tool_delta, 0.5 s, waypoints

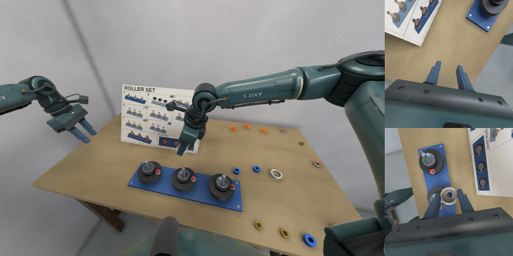R -37 338 323, -34 94 6, 17 0 98, 40. L -416 345 389, 28 96 2, 7 0 -100, 38. Base. Camera 492, 0 61 79, 100 0 0

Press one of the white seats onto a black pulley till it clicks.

R612451549502501496490 L500500501500500500500 B500500500
